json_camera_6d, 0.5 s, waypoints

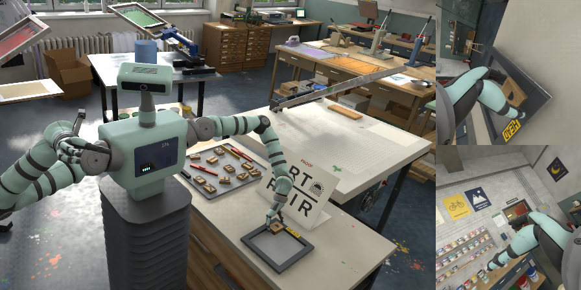R -275 19 744, 92 23 -30, -33 9 -94, 81, tips 13 -10 103, 18 89 104, 3 90 105. L 264 365 1542, 27 90 35, 77 -42 48, 68, tips 12 0 105, 17 -80 105, 3 -80 105. Base. Camera 1083, 9 -87 -49
{"right": {"position": [-0.275, 0.019, 0.744], "rotation": [0.190, -0.968, -0.162, -0.330, 0.093, -0.939], "gripper": 0.081, "thumb": [0.013, -0.010, 0.103], "index": [0.018, 0.089, 0.104], "middle": [0.003, 0.090, 0.105]}, "left": {"position": [0.264, 0.365, 1.542], "rotation": [-0.578, -0.141, 0.803, 0.770, -0.419, 0.481], "gripper": 0.068, "thumb": [0.012, 0.000, 0.105], "index": [0.017, -0.080, 0.105], "middle": [0.003, -0.080, 0.105]}, "base": [0.000, 0.000, 0.000]}

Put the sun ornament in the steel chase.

{"right": {"position": [-0.275, 0.019, 0.744], "rotation": [0.190, -0.968, -0.162, -0.330, 0.093, -0.939], "gripper": 0.081, "thumb": [0.013, -0.010, 0.103], "index": [0.018, 0.089, 0.104], "middle": [0.003, 0.090, 0.105]}, "left": {"position": [0.259, 0.341, 1.531], "rotation": [-0.586, -0.143, 0.797, 0.765, -0.422, 0.487], "gripper": 0.069, "thumb": [0.012, 0.002, 0.105], "index": [0.018, -0.080, 0.106], "middle": [0.004, -0.080, 0.105]}, "base": [0.000, 0.000, 0.000]}
